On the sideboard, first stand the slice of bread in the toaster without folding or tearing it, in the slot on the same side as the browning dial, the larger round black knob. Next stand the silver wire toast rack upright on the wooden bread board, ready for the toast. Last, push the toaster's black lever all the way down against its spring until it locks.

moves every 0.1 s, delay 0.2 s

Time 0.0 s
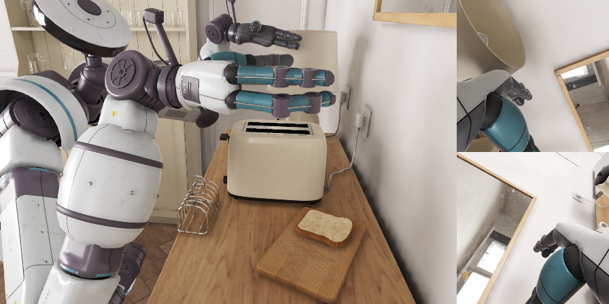C522 R522519366598492516516506402119t521486652i530630654m506630655e430621341 L533515521527497404408471475119t521513652i530370654m506370654e468605624

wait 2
R500501500 L500498500
Re497500501 L500496500e500496500
Re495499502 L499494500e499494500
Re494499502 L499493500e498493500
Re493499503 L499491500e499492499
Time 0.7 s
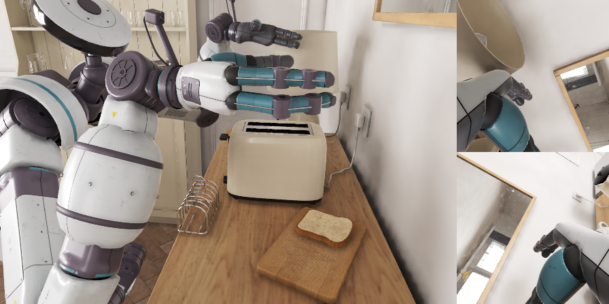C522 R522519366598492516516506402119t521486652i530630654m506630655e430621341 L533514521527497404408471475119t521513652i530370654m506370654e468604624

R501501500e492499503 L500490500e499490499
Re491498503 L500488500e499488500
Re489498504 L500487500e499487500
Re488498505 L500484500e499485499
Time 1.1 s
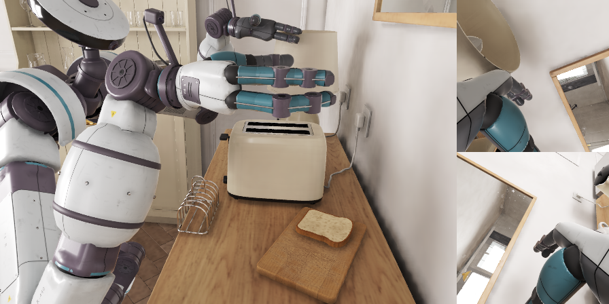C522 R522519366598492516516506402119t521486652i530630654m506630655e427621342 L533510521527497404407472475119t521513652i530370654m506370654e467600624

R500501500e487498505 L500483500e499484499
Re487497505 L500483500e499483499
Re486497506 L500482500e498483499
Re485496507 L500480500e498481499
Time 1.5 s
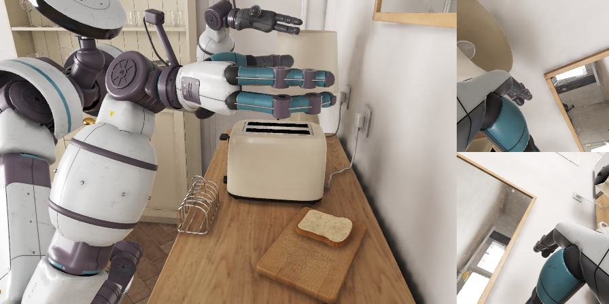C522 R522519366598492516516506402119t521486652i530630654m506630655e422620344 L533503521527497404407472475119t521513652i530370654m506370654e467594624

R500501500e484496507 L500479500e498480499
Re484495508 L500479500e499480499
Re484495508 L500478500e499479499
Re484494509 L500477500e499478499
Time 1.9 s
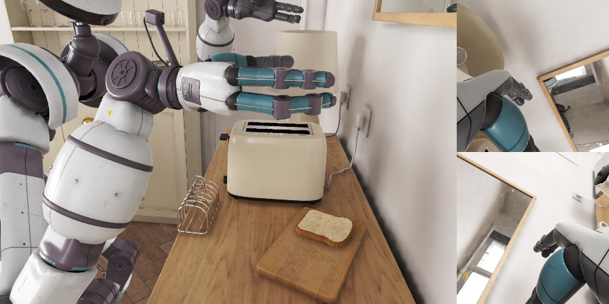C522 R522519366598492516516506402119t521486652i530630654m506630655e416618347 L533494521527497404407472475119t521513652i530370654m506370654e467586623

Re483494509 L500477500e499478499
R500501500e483494510 L500476500500500499500e499477499
R501502500e484494510 L500475500e499477499
Re484493510 L499475500e500477498
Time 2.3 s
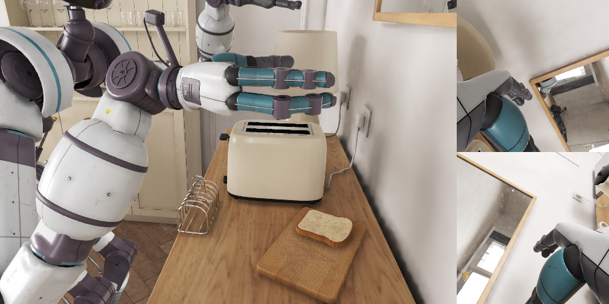C522 R522519366598492516516506402119t521486652i530630654m506630655e409615350 L533484521527497404407472475119t521513652i530370654m506370654e467576623

Re484492511 L499477500e499478498
Re483492512 L499478500e498478498
Re482491512 L499478500e497478499
Re482490512 L500478500e496478499
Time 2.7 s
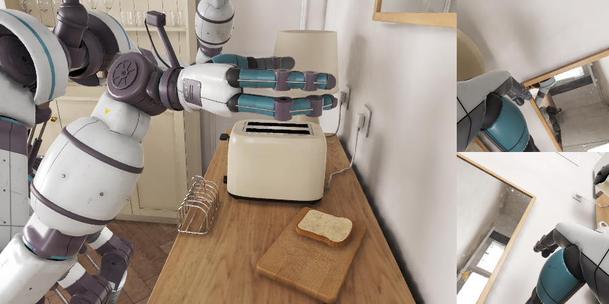C522 R522519366598492516516506402119t521486652i530630654m506630655e402612355 L533474521527497404407472475119t521513652i530370654m506370654e466567622

Re482489512 L500479500e495478499
Re482488512 L500480500e494479498
Re482488513 L500479501e494479498
Re483487514 L500480501e493479498
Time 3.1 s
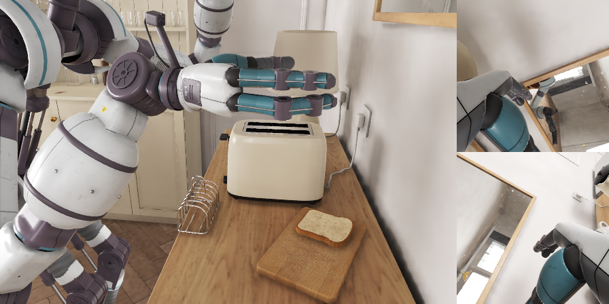C522 R522519366598492516516506402119t521486652i530630654m506630655e394608360 L532465521527497404407472475119t521513652i530370654m506370654e465557621

Re483486513 L499482500e491480499
Re483485512 L500483500e490481498
Re484486512 L500484500e490482498
R500500500e488488510 L500486500e492484498
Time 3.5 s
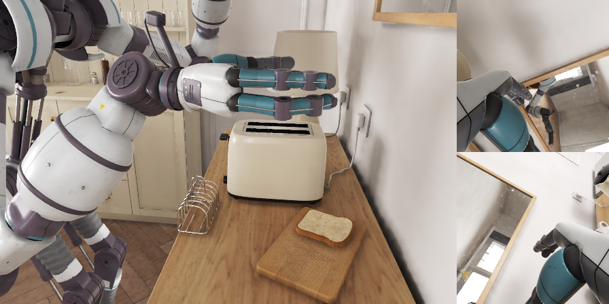C522 R522519366598492516516506402119t521486652i530630654m506630655e386603365 L532456521526497404407473475119t521513652i530370654m506370654e462549621

Re491490509 L501489500e494487498
Re493492507 L501491500e495489497
R500498500e495492506 L500490500e496490497
R500498500e496494505 L501493499e497492497
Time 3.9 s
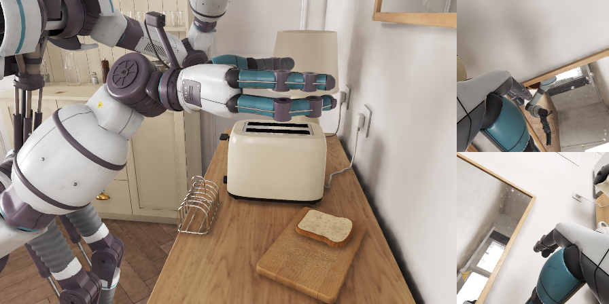C522 R522519366598492516516507402119t521486652i530630654m506630655e381598370 L533451521527497404407472475119t521513652i530370654m506370654e458542620

Re497495503 L501495499e498494497
R500498500 L501497500e498496498
L501498500500500501500e500498498
L501499500e501499498
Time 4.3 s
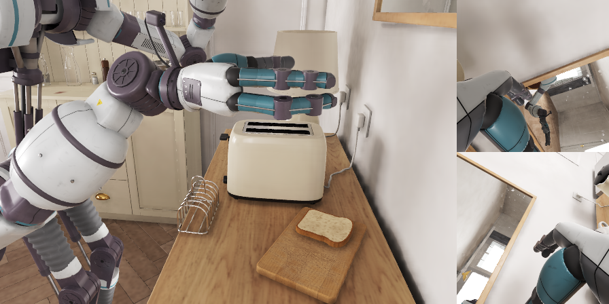C522 R522519366598492516516507402119t521486652i530630654m506630655e378595372 L533449521527497404407472475119t521513652i530370654m506370654e456539618

hold
hold
hold
hold
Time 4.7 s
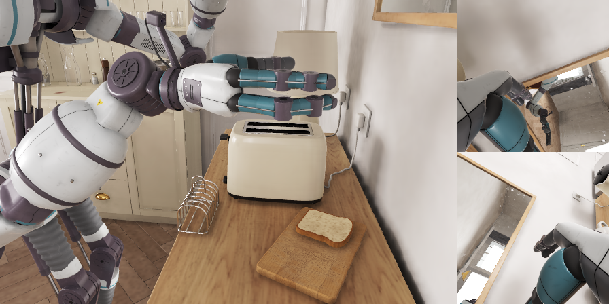C522 R522519366598492516516507402119t521486652i530630654m506630655e378594372 L534449521527497404407471475119t521513652i530370654m506370654e456539618

R502508506494497505500t500502501i500498501m500498500
R505517511489493510500t500505501i500495501m500494500
R507521513486492512500t500508501i500492501m500491500
R507521513486492512500t500510501i500491500m500490500e488473464
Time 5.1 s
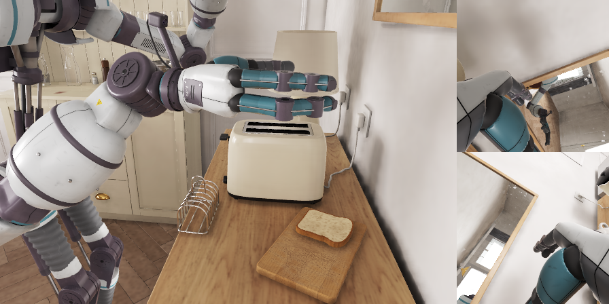C522 R523522368598498519519502402119t521488652i530628654m506629654e377593370 L534449521527497404407471475119t521513652i530370654m506370654e456539618

R507521514487491512500t500510500i500490500m500490500e490470463
R507520514487491512500t500510500i500490500m500490500e493469465
R507520514486491512500t500510500i500490500m500489500e497468468
R508520514486491512500t500511500i500490500m500489500e501468470
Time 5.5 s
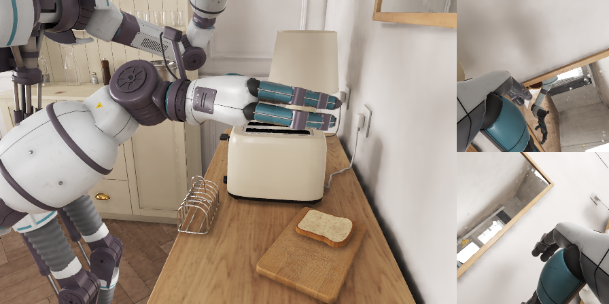C522 R526532374594519529531487406095t522500653i530615655m506616654e372583357 L533449521527497404407471475119t521513652i530370654m506370654e456539618

R508521514487492512500t500511500i500490500m500489500e505468472
R508521514487492513500t500510500i500489500m500489500e508469475
R508520515486491513500t500510500i500489500m500489500e511471479
R508520515486491512500t500509500i500495500m500495500e513473482
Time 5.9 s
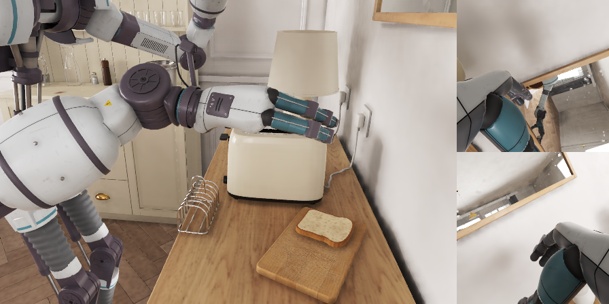C522 R529542381585540533545476414069t522513653i530602655m506602655e372571345 L533449521527497404407471475119t521513652i530370654m506370654e456539618

R508521515487491512500t500507500i500495500m500495500
R509520515487491512500t500502500i500496500m500497500
R509521516487492513500t500498500i500499500m500499500
R509522516486492513500t500504499i500496499m500498499
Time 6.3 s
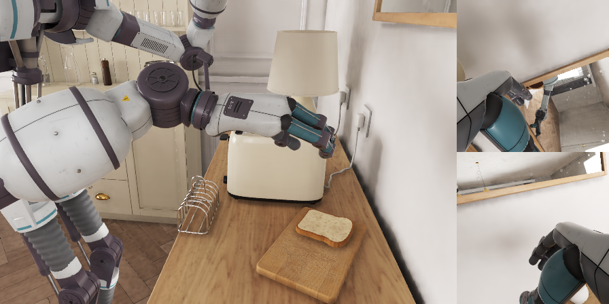C522 R532552387572561533560469426050t522523653i530593655m506594655e378561338 L533448521527497404407471475119t521513652i530370654m506370654e456539618

R509521517486491512500t500501500i500499500m500499500
R509521517487491512500t500502500i500498500
R509521517487492512500i500501500
R509521517487492512500e528493505
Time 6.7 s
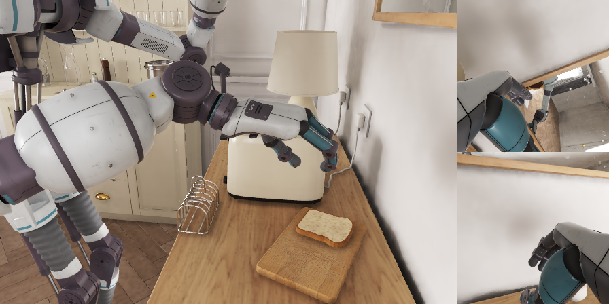C522 R535563394556579526574467441046t522525653i530590655m506592654e388556337 L533448521527497404407471475119t521513652i530370654m506370654e456539618

R509522517487492512500
R509522517487492512500
R509522518487492512500
R509522518487492512500
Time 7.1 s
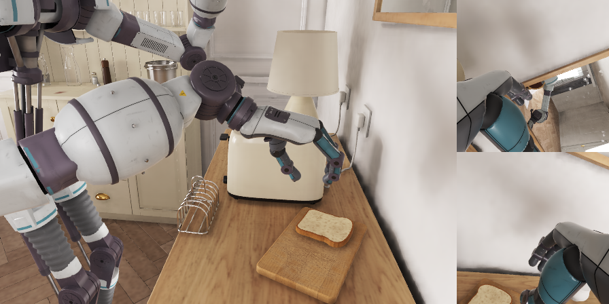C522 R538573401539591515585471457046t522525653i530591654m506591654e399554339 L533448521527497404407471475119t521513652i530370654m506370654e456538618

R509522517487492512500
R508521516487492511500
R505512511492495507500
R502504504497498503500
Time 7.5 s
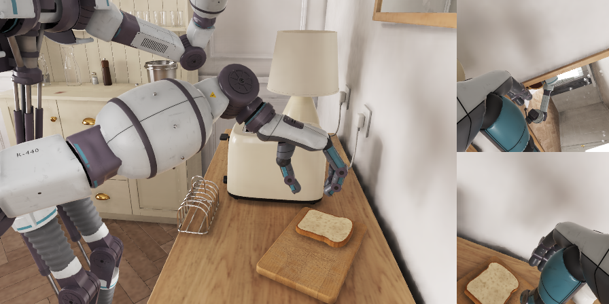C522 R541584407521598500594480472046t522525653i530591654m506591654e412554345 L533448521527497404407471475119t521513652i530370654m506370654e456539618

hold
hold
R508516512502500507500
R518533524504501515500e534506527
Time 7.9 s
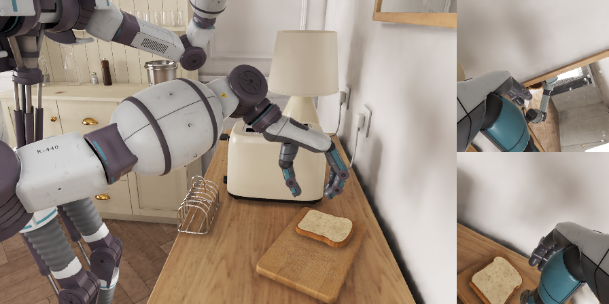C522 R542586409517598496596483477046t522525653i530591654m506591654e417554348 L533448521527497404407471475119t521513652i530370654m506370654e456539618

R523540531505501519500
R521537527505500517500 L503501502
R513529519503500511500
R504521507501500505500 L497499500
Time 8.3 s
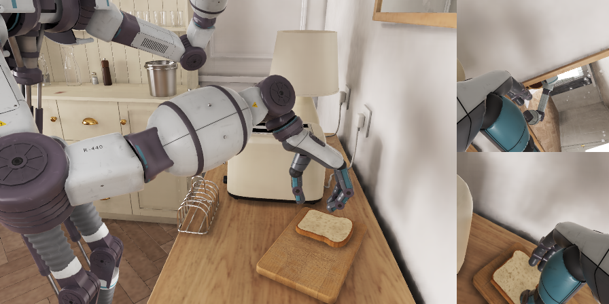C522 R548599419496600501597504475046t522525653i530591654m506591654e428556357 L534449521527497404407471475119t521514652i530370654m506370654e457539618

R496513499
R491510494
R486505490
R482502486
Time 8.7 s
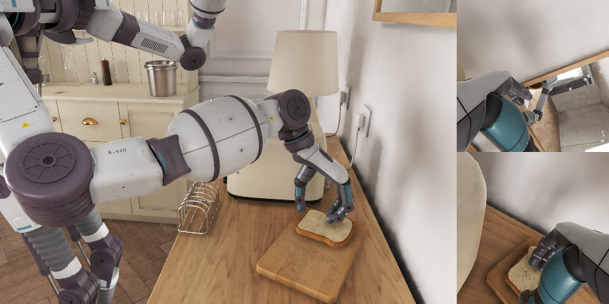C522 R548608421488599503596512476046t522525653i530591654m506591654e433559365 L533448521527497404407472475119t521514652i530370654m506370654e456539618

R479500485
R478500485
R479500486e482495482
R479501487
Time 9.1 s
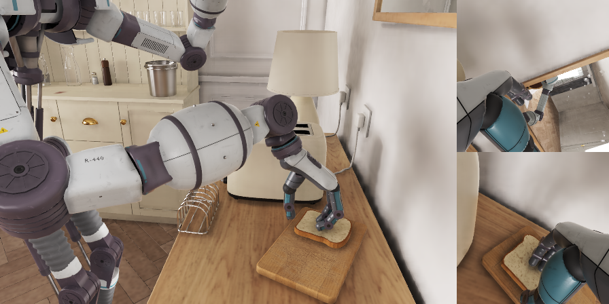C522 R541608416489599503596512476046t522525653i530591654m506591654e426559359 L533449521527497404407471475119t521514652i530370654m506370654e456539618

R480500487
R479501487
R478500486
R478500487
